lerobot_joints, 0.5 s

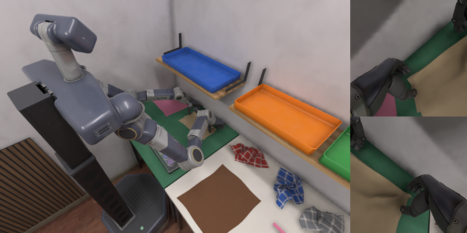R joints 49 47 -81 70 23 -51 40, 606 -272 26, 2 0 -100, 99 -16 2, 52, tips 15 13 125, 21 80 126, 4 80 126, -13 81 121, -28 83 109. L joints -16 52 -34 33 11 -45 25, 653 -65 24, 1 0 -100, -96 28 -1, 52, tips 15 -13 124, 21 -80 125, 4 -80 125, -13 -81 122, -28 -83 110. Torso joints 601. Base. Camera -118 -653 915, 50 51 -69, 67 -74 -6
{"right_j1.pos": 48.7, "right_j2.pos": 47.0, "right_j3.pos": -80.8, "right_j4.pos": 70.3, "right_j5.pos": 23.2, "right_j6.pos": -51.0, "right_j7.pos": 39.7, "right_grip.pos": 55, "right_thumb_x.pos": 14.6, "right_thumb_y.pos": 12.8, "right_thumb_z.pos": 124.6, "right_index_x.pos": 20.6, "right_index_y.pos": 80.0, "right_index_z.pos": 125.7, "right_middle_x.pos": 3.8, "right_middle_y.pos": 80.4, "right_middle_z.pos": 125.5, "right_ring_x.pos": -12.5, "right_ring_y.pos": 80.8, "right_ring_z.pos": 121.3, "right_little_x.pos": -27.6, "right_little_y.pos": 82.8, "right_little_z.pos": 109.4, "left_j1.pos": -16.1, "left_j2.pos": 52.0, "left_j3.pos": -34.5, "left_j4.pos": 32.8, "left_j5.pos": 11.2, "left_j6.pos": -44.9, "left_j7.pos": 25.3, "left_grip.pos": 54, "left_thumb_x.pos": 15.1, "left_thumb_y.pos": -13.3, "left_thumb_z.pos": 124.3, "left_index_x.pos": 21.0, "left_index_y.pos": -80.3, "left_index_z.pos": 125.4, "left_middle_x.pos": 3.9, "left_middle_y.pos": -80.1, "left_middle_z.pos": 125.4, "left_ring_x.pos": -12.6, "left_ring_y.pos": -81.1, "left_ring_z.pos": 121.6, "left_little_x.pos": -28.0, "left_little_y.pos": -83.0, "left_little_z.pos": 109.5, "t1.pos": 601.0, "forward.pos": 0.0, "left.pos": 0.0, "turn_left.pos": 0.0}

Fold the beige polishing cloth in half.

{"right_j1.pos": 49.2, "right_j2.pos": 47.6, "right_j3.pos": -80.4, "right_j4.pos": 71.9, "right_j5.pos": 23.8, "right_j6.pos": -52.7, "right_j7.pos": 39.3, "right_grip.pos": 55, "right_thumb_x.pos": 14.7, "right_thumb_y.pos": 12.9, "right_thumb_z.pos": 124.6, "right_index_x.pos": 20.5, "right_index_y.pos": 80.3, "right_index_z.pos": 125.8, "right_middle_x.pos": 3.8, "right_middle_y.pos": 80.6, "right_middle_z.pos": 125.6, "right_ring_x.pos": -12.4, "right_ring_y.pos": 80.4, "right_ring_z.pos": 121.1, "right_little_x.pos": -27.9, "right_little_y.pos": 82.8, "right_little_z.pos": 109.6, "left_j1.pos": -15.8, "left_j2.pos": 51.9, "left_j3.pos": -34.4, "left_j4.pos": 34.1, "left_j5.pos": 11.2, "left_j6.pos": -46.1, "left_j7.pos": 25.2, "left_grip.pos": 54, "left_thumb_x.pos": 15.2, "left_thumb_y.pos": -13.3, "left_thumb_z.pos": 124.3, "left_index_x.pos": 20.9, "left_index_y.pos": -80.5, "left_index_z.pos": 125.4, "left_middle_x.pos": 3.9, "left_middle_y.pos": -80.1, "left_middle_z.pos": 125.3, "left_ring_x.pos": -12.6, "left_ring_y.pos": -81.1, "left_ring_z.pos": 121.6, "left_little_x.pos": -27.9, "left_little_y.pos": -83.2, "left_little_z.pos": 109.5, "t1.pos": 601.0, "forward.pos": -0.1, "left.pos": 0.0, "turn_left.pos": 0.0}
